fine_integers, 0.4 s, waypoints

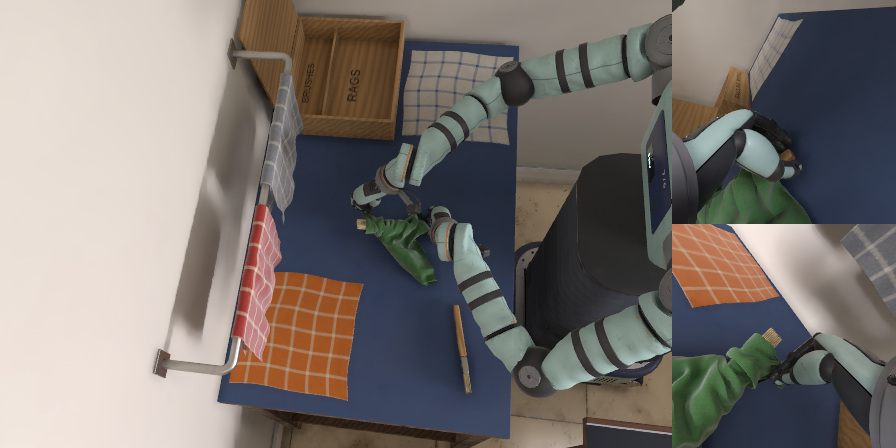R 634 -2 64, -1 0 -100, 98 17 -1, 0, tips 9 38 105, 18 35 103, 5 48 109. L 481 16 15, 21 3 -98, -15 99 0, 23, tips 13 -21 104, 18 -56 106, 3 -57 105. Base. Camera 519 560 1364, 13 -37 -92, -99 -12 -9
63356,-213,6438,-20170,-24031,83,0,938,3793,10478,1788,3455,10256,498,4846,10861,48091,1607,1475,-2220,29230,259,2311,1273,-2105,10419,1786,-5629,10556,344,-5723,10508,0,0,0

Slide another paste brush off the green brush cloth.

63351,-219,6463,-20169,-24030,82,0,1499,5798,9678,1556,2735,9842,435,3433,10179,48088,1610,1473,-2219,29229,261,1388,1278,-2586,10341,1785,-5276,10472,345,-5461,10458,2,12,2
